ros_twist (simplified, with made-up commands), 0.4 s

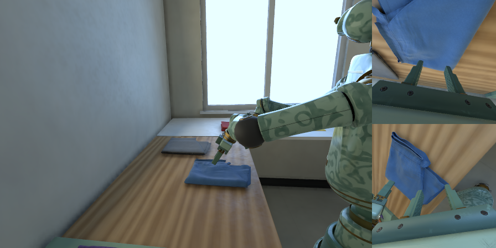R 493 -130 909, 26 35 -90, -31 -85 -42, 50. L 578 72 880, 49 10 -86, -25 97 -2, 50. Base. Camera 176 883 1298, 55 -79 -26, -83 -56 -5

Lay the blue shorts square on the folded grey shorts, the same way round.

right_twist: {linear: {x: 0.000, y: 0.000, z: 0.000}, angular: {x: 0.00, y: 0.00, z: 0.00}}
right_gripper: {position: 0.050}
left_twist: {linear: {x: 0.129, y: 0.204, z: 0.013}, angular: {x: -0.15, y: -0.24, z: 0.27}}
left_gripper: {position: 0.050}
cmd_vel: {linear: {x: 0.000, y: 0.000}, angular: {z: 0.000}}
